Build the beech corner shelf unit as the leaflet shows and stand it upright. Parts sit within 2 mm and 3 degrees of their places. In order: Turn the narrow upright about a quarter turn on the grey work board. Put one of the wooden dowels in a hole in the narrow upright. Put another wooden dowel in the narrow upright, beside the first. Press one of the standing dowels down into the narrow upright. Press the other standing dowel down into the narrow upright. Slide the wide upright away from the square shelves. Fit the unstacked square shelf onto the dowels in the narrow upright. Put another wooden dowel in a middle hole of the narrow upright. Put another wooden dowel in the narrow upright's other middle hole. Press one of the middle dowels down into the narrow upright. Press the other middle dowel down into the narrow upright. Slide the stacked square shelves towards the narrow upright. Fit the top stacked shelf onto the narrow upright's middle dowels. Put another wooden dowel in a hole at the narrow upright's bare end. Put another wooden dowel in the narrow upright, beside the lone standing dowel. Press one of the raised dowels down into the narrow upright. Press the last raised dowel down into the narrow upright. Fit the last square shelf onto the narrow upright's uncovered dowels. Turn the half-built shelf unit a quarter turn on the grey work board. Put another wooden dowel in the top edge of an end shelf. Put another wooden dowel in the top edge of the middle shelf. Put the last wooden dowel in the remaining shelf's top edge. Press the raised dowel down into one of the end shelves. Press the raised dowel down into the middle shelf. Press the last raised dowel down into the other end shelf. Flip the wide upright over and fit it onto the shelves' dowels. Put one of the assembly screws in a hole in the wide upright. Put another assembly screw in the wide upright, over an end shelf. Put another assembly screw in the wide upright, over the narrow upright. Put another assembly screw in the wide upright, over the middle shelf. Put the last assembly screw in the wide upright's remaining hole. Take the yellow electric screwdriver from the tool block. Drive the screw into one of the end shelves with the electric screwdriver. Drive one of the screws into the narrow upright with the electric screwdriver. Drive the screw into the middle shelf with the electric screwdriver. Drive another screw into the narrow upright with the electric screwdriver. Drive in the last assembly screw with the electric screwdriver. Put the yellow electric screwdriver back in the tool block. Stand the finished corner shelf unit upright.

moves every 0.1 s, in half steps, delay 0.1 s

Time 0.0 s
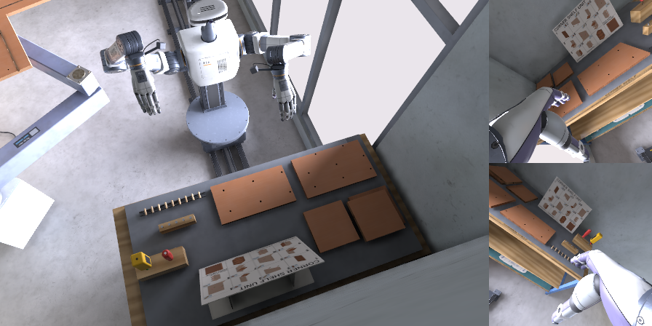C564 R412764444500600500532500405096t515488623i521606624m504606625r487607622l472604602e359775502 L536788453500600500468500595096t515512623i521394624m504394625r487393622l472396602e563785536

hold
R500498500 L500498500
R500490500e500490500 L500490500e500490500
R500478500e500478500 L500478500e500478500
R500468500e497468500 L500468500e500466500
R500460500e500460500 L500460500e500460500
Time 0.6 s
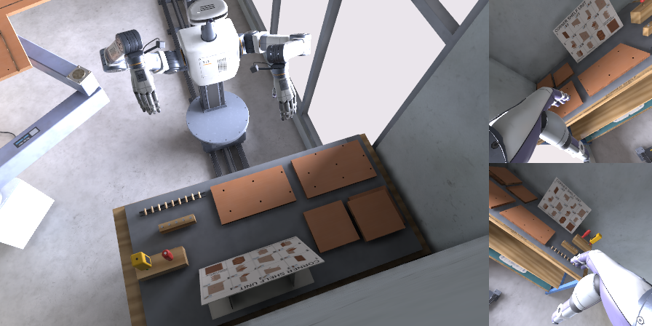C564 R412760444500600500532500405096t515488623i521606624m504606625r487607622l472604602e359771502 L536785453500600500468500595096t515512623i521394624m504394625r487393622l472396602e563781536

R500450500e503454500 L500450500e497454500
R500446500e507450502 L500446500e496452499
R500450500e503452500 L499450501e497454500
R500454500e500456500 L499454501e499454499
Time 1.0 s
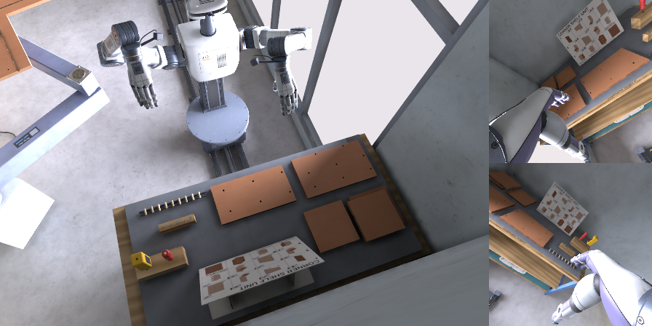C564 R412750444500600500532500405096t515488623i521606624m504606625r487607622l472604602e360760502 L536775453500600500468500595096t515512623i521394624m504394625r487393622l472396602e562772536

R500456500e500456500 L500456500e500456500
R500456500e500456500 L501456499e500456500
R500456500e500456500 L500456500e500456500
R500458500e497456500 L500458500e500456500
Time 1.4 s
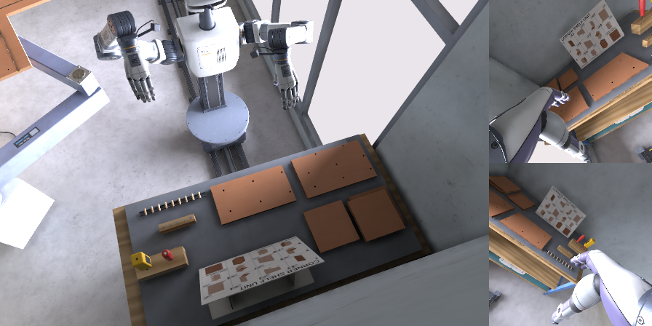C564 R412741444500600500532500405096t515488623i521606624m504606625r487607622l472604602e360751502 L536765453500600500468500595096t515512623i521394624m504394625r487393622l472396602e562762536

R500458500e500456500 L500458500e500456500
R500458500e500458500 L500460500e500458500
R500456500e500458500 L500458500e500458500
R500456500e500456500 L500456500e500456500
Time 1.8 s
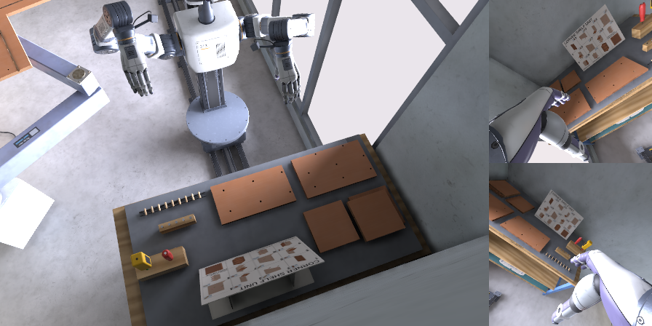C564 R412732444500600500532500405096t515488623i521606624m504606625r487607622l472604602e360742502 L536757453500600500468500595096t515512623i521394624m504394625r487393622l472396602e562753536

R500456500e500456500 L500454500e500456500
R500458500e500458500 L500458500e500458500
R500458500e499458499 L500458500e500458500
R500460500e497458500 L500460500e501458501
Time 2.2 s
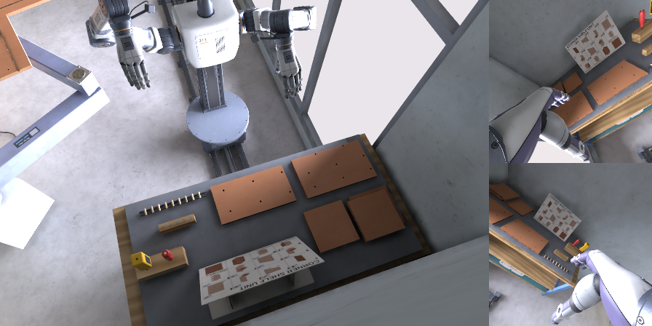C564 R412722444500600500532500405096t515488623i521606624m504606625r487607622l472604602e360733502 L536747453500600500468500595096t515512623i521394624m504394625r487393622l472396602e562744536

R500458500e499456501 L500456500e500456500
R500456500e500456500 L500456500e500456500
R500458500e500458500 L500458500e500458500
R500462500e497462500 L500464500e503460500
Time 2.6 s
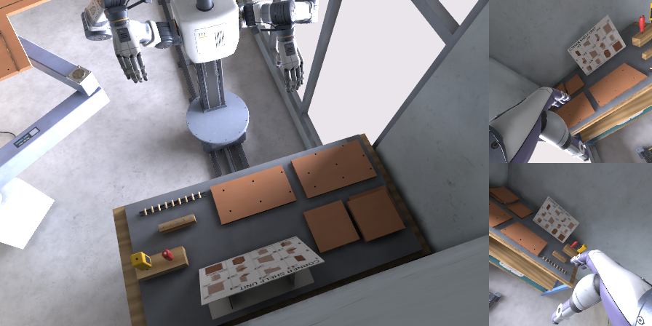C564 R412713444500600500532500405096t515488623i521606624m504606625r487607622l472604602e360724502 L536738453500600500468500595096t515512623i521394624m504394625r487393622l472396602e562735536

R500470500e492466500 L500470500e507464502
R500482500e492476500 L500482500e506476500
L500492500
R499498499
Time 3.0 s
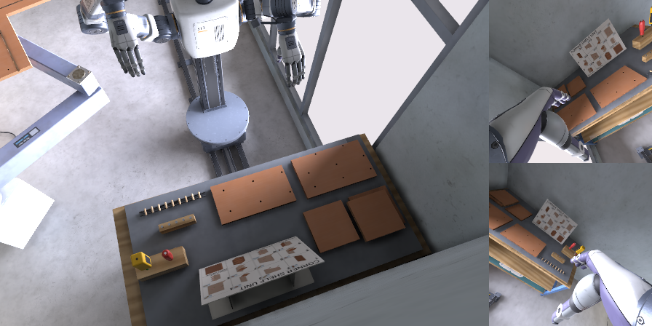C564 R412708445500600500532500405096t515488623i521606624m504606625r487607622l472604602e358719502 L536733453500600500468500595096t515512623i521394624m504394625r487393622l472396602e563730536

hold
hold
hold
hold
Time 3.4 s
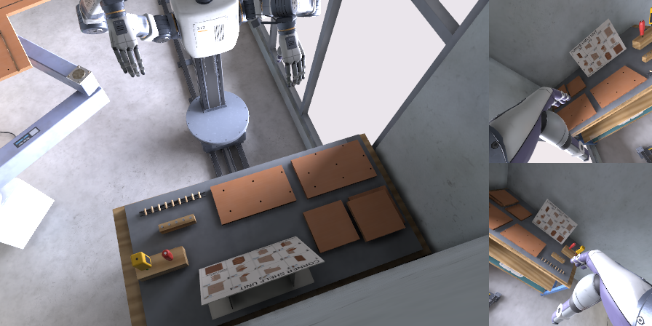C564 R412708444500600500532500405096t515488623i521606624m504606625r487607622l472604602e359719502 L536733453500600500468500595096t515512623i521394624m504394625r487393622l472396602e563730536

R500494500 L500494500
R500484500e500486500 L500486500e500484500
R501474501e499472499 L500474500e501472501
R501464501e497462500 L500464500e503462500
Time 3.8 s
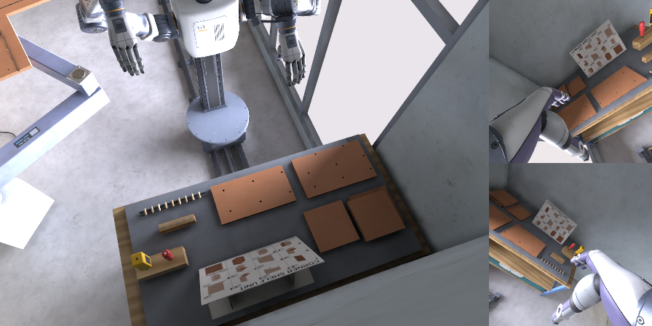C564 R412705444500600500532500405096t515488623i521606624m504606625r487607622l472604602e359716502 L536730453500600500468500595096t515512623i521394624m504394625r487393622l472396602e563727536

R499456501e500456500 L500456500e499456499
R500446500e506452500 L500446500e496452499
R500446500e508450500 L500444500e493450498
R500452500e506454500 L500450500e497454500
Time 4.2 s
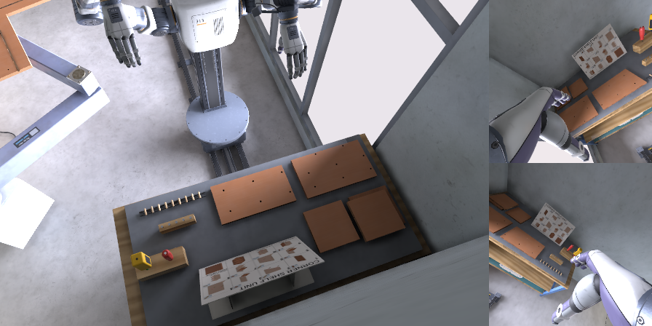C564 R412695444500600500532500405096t515488623i521606624m504606625r487607622l472604602e360706502 L536719453500600500468500595096t515512623i521394624m504394625r487393622l472396602e562717536

R500458500e500458500 L500458500e500458500
R500458500e500458500 L500458500e500458500
R499460499e500458500 L500460500e500458500
R500460500e499460501 L500462500e501460501
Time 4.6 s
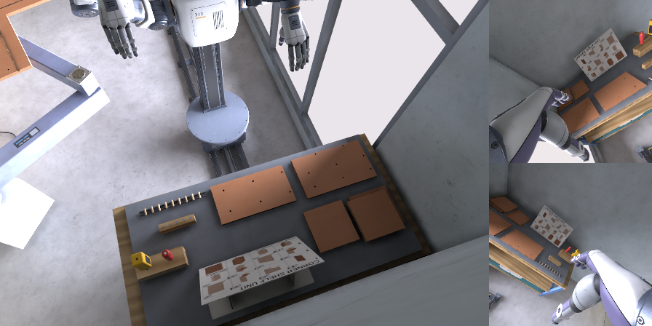C564 R412686444500600500532500405096t515488623i521606624m504606625r487607622l472604602e360697502 L536710453500600500468500595096t515512623i521394624m504394625r487393622l472396602e562708536

R500458500e500460500 L500460500e500460500
R500458500e500460500 L500458500e500460500
R500460500e499460499 L500458500e500460500
R500460500e500458500 L500458500e500458500
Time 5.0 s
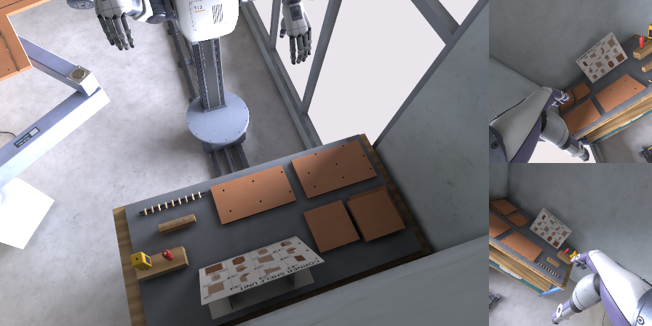C564 R412677444500600500532500405096t515488623i521606624m504606625r487607622l472604602e360689502 L536702453500600500468500595096t515512623i521394624m504394625r487393622l472396602e562700536

R500460500e500460500 L500460500e500460500
R500462500e499460501 L500462500e501460501
R500460500e499460499 L500462500e503460500
R500456500e500456500 L500458500e500458500
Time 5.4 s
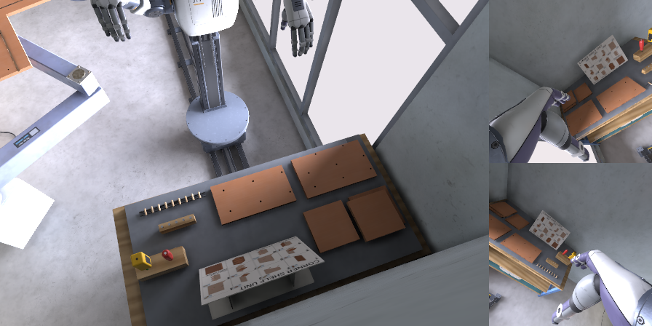C564 R412669444500600500532500405096t515488623i521606624m504606625r487607622l472604602e360681502 L536694453500600500468500595096t515512623i521394624m504394625r487393622l472396602e562691536

R500458500e500458500 L500458500e500458500
R500460500e500458500 L500458500e500458500
R500458500e500458500 L500458500e500458500
R500458500e500458500 L500458500e500458500
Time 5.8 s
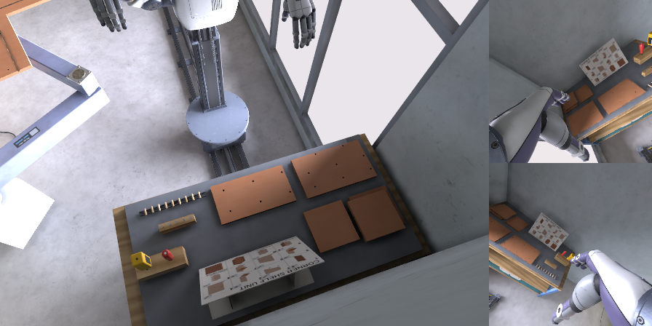C564 R412660444500600500532500405096t515488623i521606624m504606625r487607622l472604602e360672502 L536685453500600500468500595096t515512623i521394624m504394625r487393622l472396602e562683536

R500460500e499460499 L500460500e500460500
R500466500e494464500 L500466500e504462501
R500478500e492472500 L500478500e507472502
R500488500e494484500 L500488500e504484501
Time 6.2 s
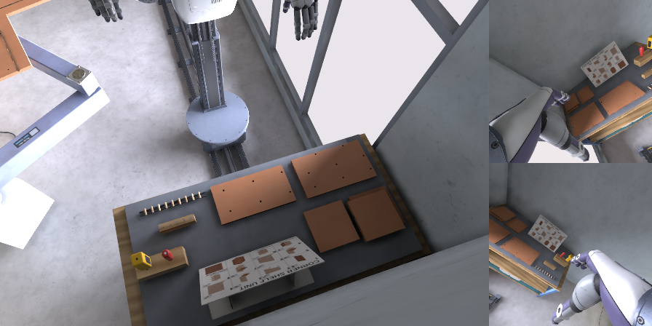C564 R412653445500600500532500405096t515488623i521606624m504606625r487607622l472604602e359664502 L536678453500600500468500595096t515512623i521394624m504394625r487393622l472396602e563675536

hold
hold
B501500500
B507500500
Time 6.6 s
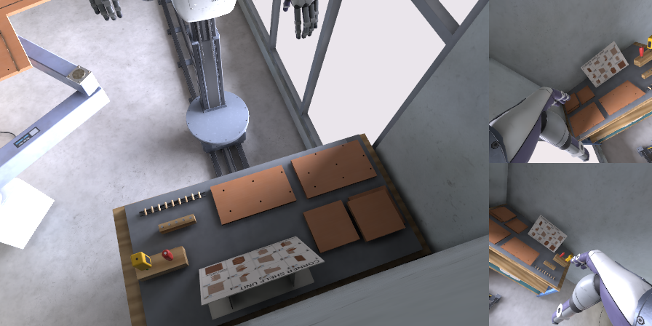C564 R412653444500600500532500405096t515488623i521606624m504606625r487607622l472604602e359664502 L536677453500600500468500595096t515512623i521394624m504394625r487393622l472396602e563674536

B518500500
B530500500
L503506486 B542500500
B552500500
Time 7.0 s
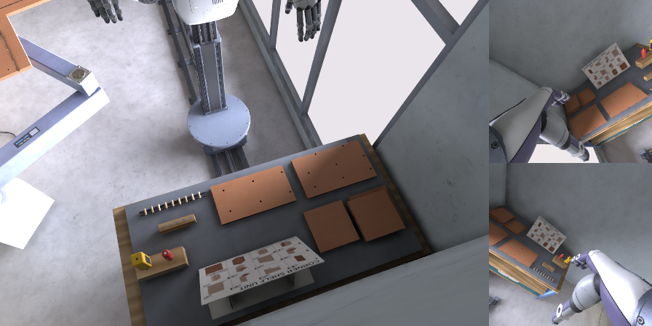C564 R415652436500600499532499405096t515488623i521606624m504606625r487607622l472604602e362664491 L539676444500600499468501595096t515512623i521394624m504394625r487393622l472396602e567674526

B559500500
B564500500
B567500500
B568499500
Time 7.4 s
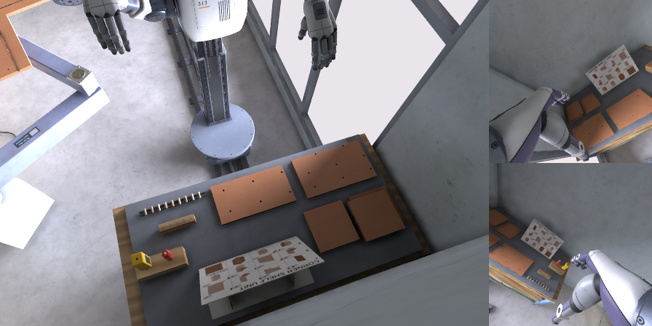C564 R424653409500600500532500405096t515488623i521606624m504606625r487607622l472604602e371664466 L548678417500600500468500595096t515512623i521394624m504394625r487393622l472396602e575675501

B566499500
B562500500
B554501500
B546500500
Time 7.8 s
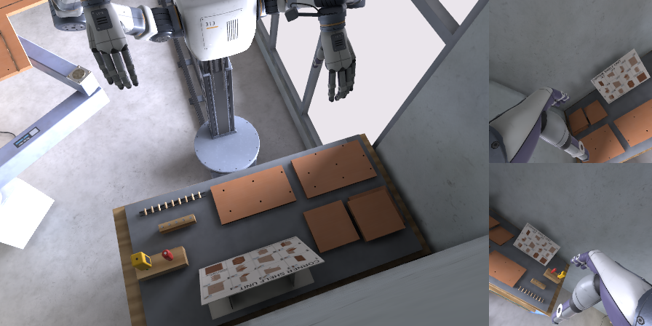C564 R433653383500600500532500405096t515488623i521606624m504606625r487607622l472604602e379664442 L556678392500600500468500595096t515512623i521394624m504394625r487393622l472396602e583674476

B536499500
B525500500
hold
hold
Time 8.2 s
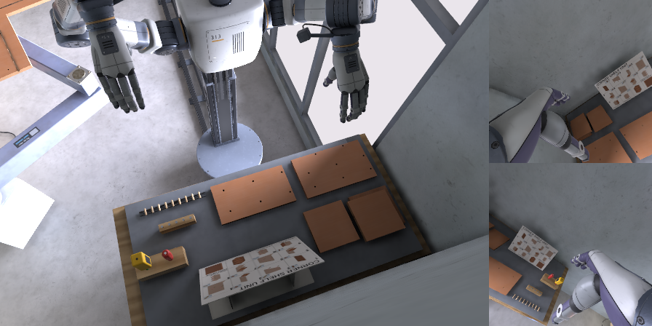C564 R436653372500600501532501405096t515488623i521606624m504606625r487607622l472604602e383664431 L560678381500600501468499595096t515512623i521394624m504394625r487393622l472396602e587674465

hold
hold
hold
hold
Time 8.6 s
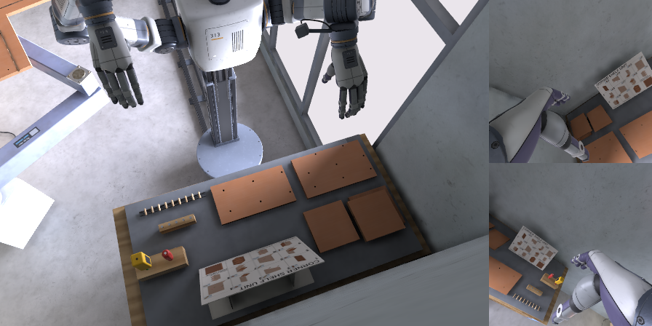C564 R435652375500600500532500405096t515488623i521606624m504606625r487607622l472604602e382664432 L559677384500600500468500595096t515512623i521394624m504394625r487393622l472396602e587674466

hold
hold
hold
hold
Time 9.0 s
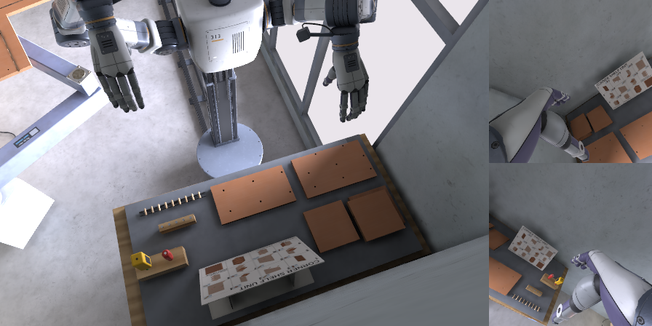C564 R436653374500600500532500405096t515488623i521606624m504606625r487607622l472604602e383664431 L560678382500600500468500595096t515512623i521394624m504394625r487393622l472396602e587674466

hold
Lt501500500i500499500
Lt520488503i501493497m500496500r500499500
Lt550458495i502483492m500486497r499491497l499498499
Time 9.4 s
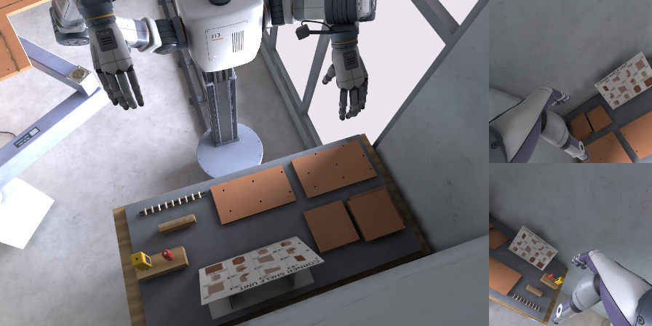C564 R436652374500600500532500405096t515488623i521606624m504606625r487607622l472604602e383664431 L560677383500600500468500595096t519510624i521394624m504393625r487393622l472396602e587674466

Lt559428477i504468479m500466488r498484494l495492495
Lt536411458i505470478m500466485r496470483l491486489
Lt496420455m500471482l490485486
Lt479450470r497484488l493490490
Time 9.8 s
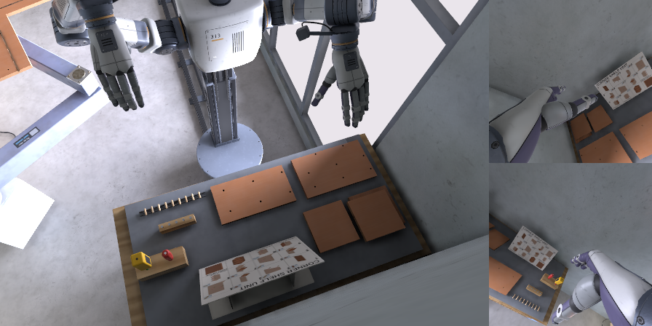C564 R436652374500600500532500405096t515488623i521606624m504606625r487607622l472604602e383664431 L560677383500600500468500595044t578419587i526364605m504356611r484365608l464384593e587674466

Lt481479489i500496495m501492493r499494494l496494493
Lt493499502i496509508m500507506r499500500l498498497
Lt495514510i491538522m499546521r501524513l500509507
Lt488529513i491570523m500592505r504574512l506547517
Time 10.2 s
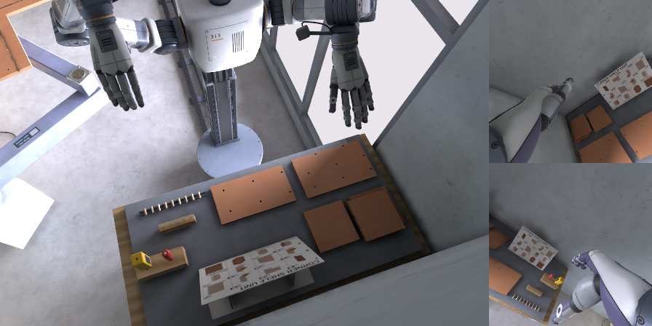C564 R436652374500600500532500405096t515488623i521606624m504606625r487607622l472604602e383664431 L560677382500600500468500595019t558402580i522374613m504362615r483365607l461382591e587674466

Lt477541507i495572513m502594466r507595477l514575494
Lt468544495i499554500m503560449r506571450l515568465
Li501526496r504530451l517534455
Lt486517495i501511497l507506472
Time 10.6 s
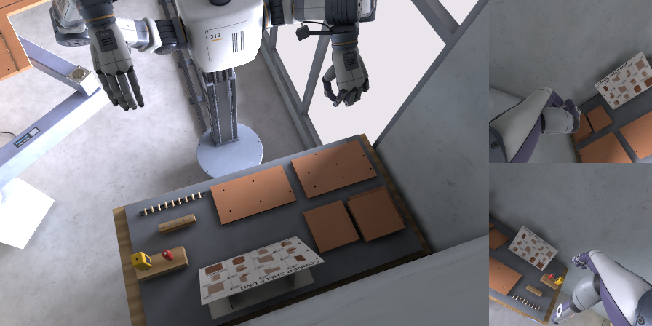C564 R436652374500600500532500405096t515488623i521606624m504606625r487607622l472604602e383664431 L560677383500600500468500595000t528449583i516447626m506456577r490459573l477460570e587674466

Lt494505499m500501497l501501491
Rt501500500i500501500 Lt498502499i500502500l501500497
Rt520512503i501507497m500504500r500501500 Lt498502499i500501500l500500499
Rt550542495i502517492m500514497r499509497l499502499 Ll500500499
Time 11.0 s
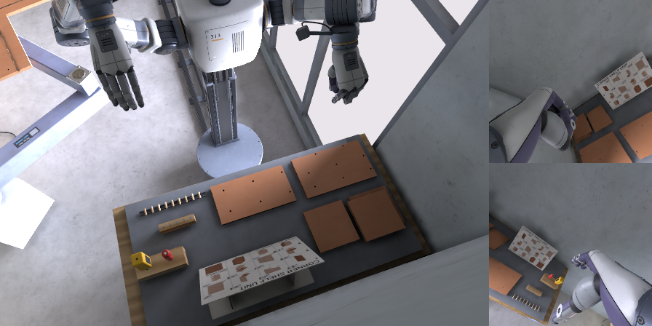C564 R436652374500600500532500405096t519490624i521606624m504607625r487607622l472604602e383664431 L560677383500600500468500595000t522455581i517451625m506456574r490460566l478461560e587674466

Rt559572477i504532479m500534488r498516493l495508495
Rt536589458i505530478m500534485r496530483l491514489
Rt496580455m501529482l490515486
Rt479551469r497520484l493510490
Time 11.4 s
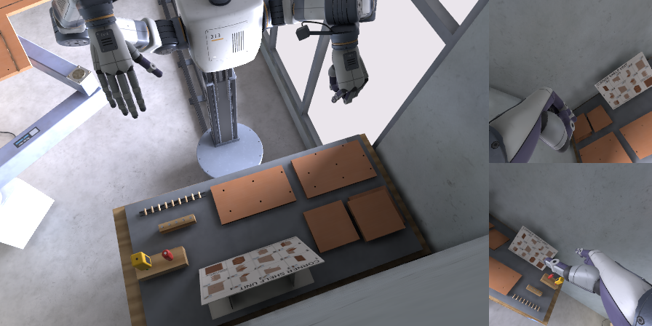C564 R436652374500600500532500405045t577581587i526636605m504644611r484635608l464616593e383664431 L560677383500600500468500595000t521456581i517452625m506456574r490460566l478461560e587674466

Rt481522488i500504495m500508493l496506493
Rt493501501i496491508m499493506r499503497l498502497
Rt496485511i491462522m499453521r500478514l500491507
Rt489470514i491430523m500408504r504426516l507453517
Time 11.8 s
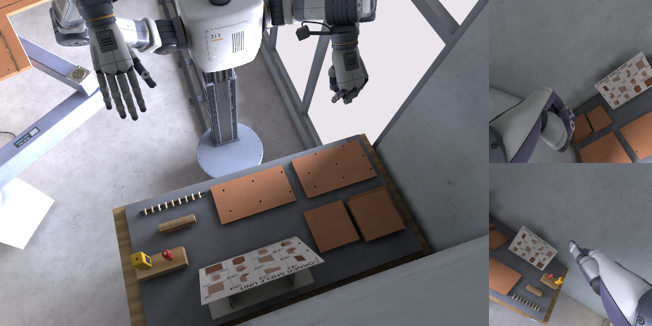C564 R436652374500600500532500405018t558599579i522626613m504638615r483639604l461618591e383664431 L560677383500600500468500595000t521456581i517452625m506456574r490460566l478461560e587674466

Rt477459508i495428513m502406465r507402481l514425494
Rt467456495i499446500m503440453r507424454l515432465
Rt476470493i501474496l517466457
Rl508494475
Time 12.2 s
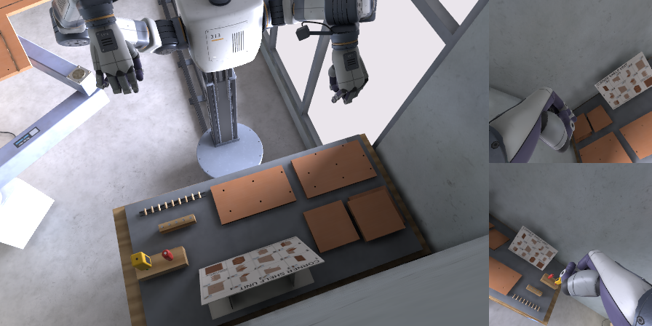C564 R436652374500600500532500405000t528551583i516553626m506544580r490541575l478540570e383664431 L560677383500600500468500595000t521456581i517452625m506456574r490460566l478461560e587674466

Rt495495498i501495499m500499494r500499493l501499492
Rt499498499i500498499r500500495l501500495
R506508497503500497500t498498499i500497499l500500496
R517522492507500490500i500499500m500500499
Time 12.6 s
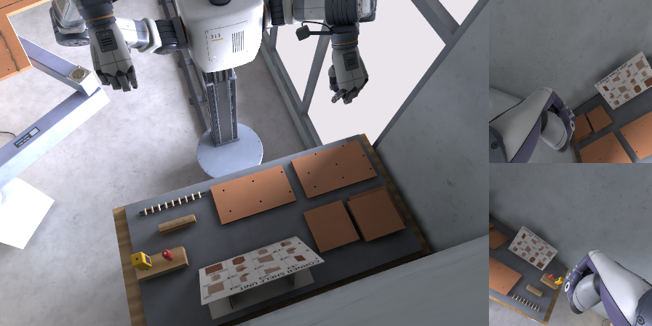C564 R436653374501600501532500405000t523545581i517548624m506543575r490540567l478539560e383664431 L560677383500600500468500595000t521456581i517452625m506456574r490460566l478461560e587674466

R533544485513500482500i500501500e490518487
R547564480520502472500i500501500e485526484
R561586480530504462500e482538478
R572600486543508453500e479548476
